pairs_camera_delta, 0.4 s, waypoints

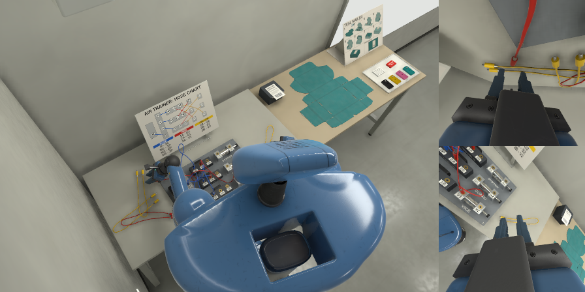R 268 2 1582, -50 -2 87, 12 -99 4, 22. L -377 174 1692, -66 42 63, 3 85 -53, 33. Base. Camera 1586, 4 -53 -85

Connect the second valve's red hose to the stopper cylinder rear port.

R: position x=+0 y=+0 z=+0 | L: position x=+8 y=+12 z=+18 rotation rx=+0.0 ry=-6.6 rz=+4.1 grip=-9 | base forward=+0 left=+0 turn_left=+0.0
